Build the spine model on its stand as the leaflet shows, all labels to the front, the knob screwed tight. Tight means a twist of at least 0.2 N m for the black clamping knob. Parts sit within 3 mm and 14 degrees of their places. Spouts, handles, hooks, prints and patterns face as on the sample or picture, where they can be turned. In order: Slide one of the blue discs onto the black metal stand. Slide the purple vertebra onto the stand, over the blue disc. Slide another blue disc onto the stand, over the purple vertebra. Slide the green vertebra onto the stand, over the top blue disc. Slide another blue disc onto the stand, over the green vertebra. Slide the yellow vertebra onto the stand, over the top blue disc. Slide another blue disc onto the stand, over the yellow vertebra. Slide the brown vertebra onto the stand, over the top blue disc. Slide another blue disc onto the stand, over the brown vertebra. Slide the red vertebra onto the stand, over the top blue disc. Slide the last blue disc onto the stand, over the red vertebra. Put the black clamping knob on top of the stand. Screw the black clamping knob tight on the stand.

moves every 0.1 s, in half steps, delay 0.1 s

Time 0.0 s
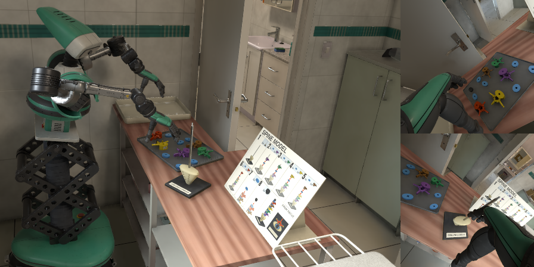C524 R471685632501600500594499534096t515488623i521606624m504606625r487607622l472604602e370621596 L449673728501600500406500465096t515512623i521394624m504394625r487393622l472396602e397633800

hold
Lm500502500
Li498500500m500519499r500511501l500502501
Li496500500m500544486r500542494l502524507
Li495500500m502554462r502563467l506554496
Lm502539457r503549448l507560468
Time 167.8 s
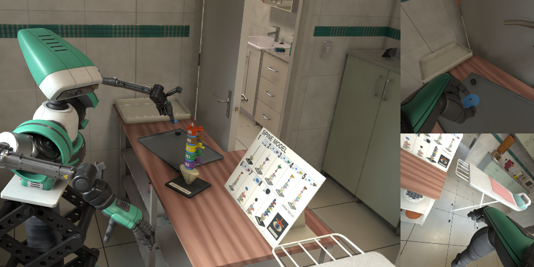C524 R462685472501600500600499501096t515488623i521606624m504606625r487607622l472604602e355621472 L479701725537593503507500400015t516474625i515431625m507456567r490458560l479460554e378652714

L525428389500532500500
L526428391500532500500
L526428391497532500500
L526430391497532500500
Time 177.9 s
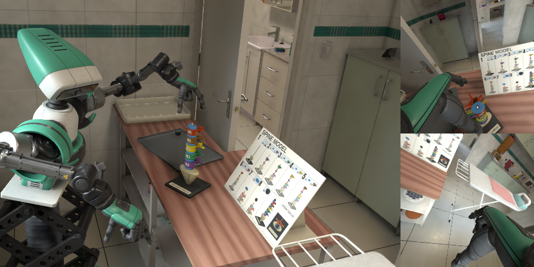C524 R463685472501600500600499501069t515489623i515601625m506544575r490540567l479539560e355621472 L499651638522593470420500440096t515509624i524397625m506396625r490460566l479461559e427651698

Rt500513501i500489500 L492538570505504503500t500489500i500510500m500512500
Ri500489500 L489552595507506505500t500492499i500509499m500512500
Ri500488500 L485562614508508507500t500490500i500509500m500512500
Rt500503498i500489500 L484566619508508507500t500488500i500510500m500512500
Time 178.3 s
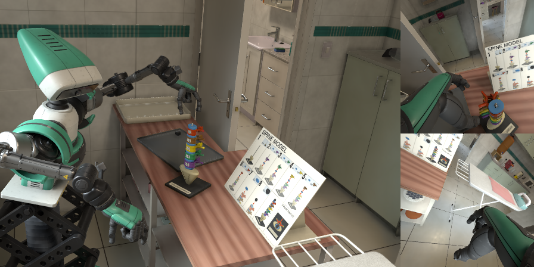C524 R463685472501600500600499501045t515504626i515584626m506544575r490540566l478539559e355621472 L498660654519595473418500443066t515493624i523412626m506412625r490460566l479461559e417654705

Rt500508499i500488500 L484568622509508505500t500499500i500502500m500504500
Rt500511500i500490500 L483568620509508505500t500496499i500502499m500501499r500500499l500500499
Rt500512500i500494500 L484568622509508505500t500500499i500502500m500503500r500500501l500500501
Rt500511500i500497500 L484568622509508505500t500496500i500505500m500505500r500500501l500500501
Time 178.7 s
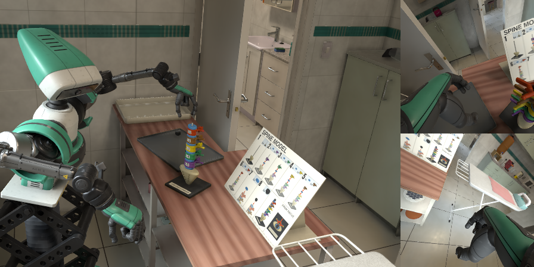C524 R463685472501600500600499501029t515513624i515570626m506544575r490540566l478539559e355621472 L494674679513597478415500448052t515486624i523418625m506419625r490460565l479461559e397656713

Rt500510500i500498500 L484568622509508505500t500497500i500505500m500505500
Rt500502500i500494499 L484568622509508505500t500499500i500501500m500501500
Rt501515497i502482495m500500497r500501498l501501499 L484568622509508505500t500495500i500502500m500502500r500499498l501500498e461498503
Rt500503500i500501500m500500499r500501500l501500500 L483568620511508504500t500500501i500501500m500501500r500500499l501500500
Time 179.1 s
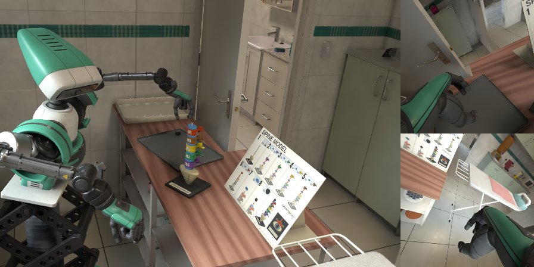C524 R462685472501600500600499501013t516525624i516560624m506544574r490540566l479539559e355621472 L491690707507599485411499454045t515482624i523423625m506424625r490460566l479461559e381653714

Rt500509498i500496499r500500499 L483566620510508503500t500496500i500503500m500503500r500500498l500500499
Rt499497501i499510502m500500502r500500501l500500501 L484566622511508504500t500501500i500501500m500499500r500500501l500500501
Ri499506501m500500501 L484568622511508504500m500499500
L484570619511508504500
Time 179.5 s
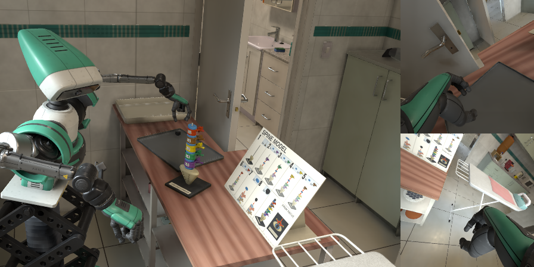C524 R462685472501600500600499501010t515529624i516563625m506544574r490540566l479539559e355622473 L488702730504599490409500458041t515481624i523425625m506425625r490460566l479461559e379654714

L484570619511508504500
L484570615511506504500
L487570600510506503500
L489570577508506501500
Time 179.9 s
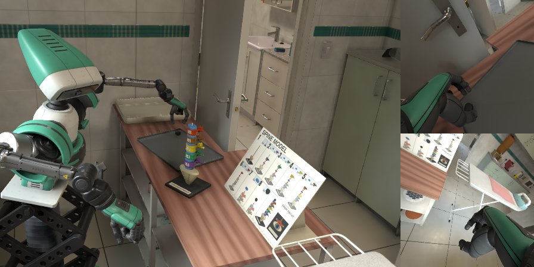C524 R463685472501600500600499501014t515526624i515567625m506544574r490540566l479539560e355622473 L485717754501600497407499463043t515482624i523425625m506424625r490460566l479461560e384656714

L496556549506504501500
L497540528
L500520513
hold
